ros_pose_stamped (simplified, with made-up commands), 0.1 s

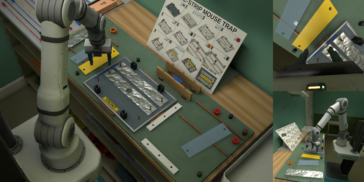R 421 260 79, 0 -1 -100, 76 -65 0, 68. Base. Camera -121 -663 1181, 39 49 -78, 77 -63 -1
pose: {position: {x: 0.4206, y: 0.2602, z: 0.0787}, orientation: {x: 0.908, y: 0.418, z: 0.000, w: 0.003}}
gripper: {position: 0.0681}
base: {forward: 0.0000, left: 0.0000, turn_left: 0.000}

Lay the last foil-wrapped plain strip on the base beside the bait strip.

pose: {position: {x: 0.4145, y: 0.3171, z: 0.0775}, orientation: {x: 0.943, y: 0.333, z: 0.000, w: -0.002}}
base: {forward: -0.0001, left: 0.0000, turn_left: 0.000}
